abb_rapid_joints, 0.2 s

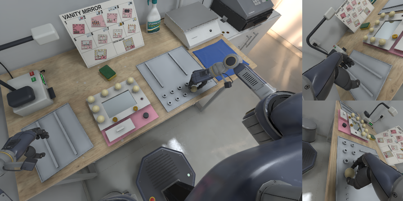R joints 94 58 -93 96 91 -72 -64, 385 -327 928, 1 0 -100, 48 88 1, 17, tips 15 23 124, 15 67 125, 7 44 69, -10 40 61, -21 40 56. L joints 91 54 -60 101 72 -87 -25, 417 420 1043, 0 -1 -100, -94 34 0, 52, tips 15 -14 124, 20 -79 125, 4 -81 126, -13 -81 122, -28 -82 109. Torso joints 655. Base. Camera 153 118 1611, 37 -24 -90, -49 -87 3
T_ROB_R: MoveAbsJ [94.2,58.5,-92.6,96.0,91.4,-72.4,-64.3], vmax, fine, tool0;
T_ROB_R: g_MoveTo 16.8;
T_ROB_R: Set_thumb [15.2,23.5,124.2];
T_ROB_R: Set_index [14.9,67.1,125.3];
T_ROB_R: Set_middle [6.7,43.6,69.4];
T_ROB_R: Set_ring [-9.7,39.9,61.5];
T_ROB_R: Set_little [-20.8,40.0,55.8];
T_ROB_L: MoveAbsJ [90.7,53.6,-60.4,100.6,71.5,-86.8,-25.4], vmax, fine, tool0;
T_ROB_L: g_MoveTo 51.6;
T_ROB_L: Set_thumb [14.9,-13.5,124.5];
T_ROB_L: Set_index [20.5,-79.4,124.8];
T_ROB_L: Set_middle [4.4,-80.7,125.8];
T_ROB_L: Set_ring [-12.8,-80.6,121.6];
T_ROB_L: Set_little [-27.8,-82.3,109.4];
Set_torso [655.5];
Set_base [0.0,0.0,0.0];

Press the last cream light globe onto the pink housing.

T_ROB_R: MoveAbsJ [93.6,59.7,-91.1,97.8,92.1,-73.4,-61.9], vmax, fine, tool0;
T_ROB_R: g_MoveTo 2.1;
T_ROB_R: Set_thumb [17.3,46.4,118.1];
T_ROB_R: Set_index [18.5,44.4,118.3];
T_ROB_R: Set_middle [6.8,43.6,66.4];
T_ROB_R: Set_ring [-9.7,39.9,58.5];
T_ROB_R: Set_little [-20.8,39.5,54.6];
T_ROB_L: g_MoveTo 51.3;
T_ROB_L: Set_thumb [14.8,-13.8,124.4];
T_ROB_L: Set_index [20.5,-79.6,124.8];
T_ROB_L: Set_middle [4.4,-80.6,125.8];
T_ROB_L: Set_ring [-12.7,-80.7,121.7];
T_ROB_L: Set_little [-27.7,-82.1,109.4];
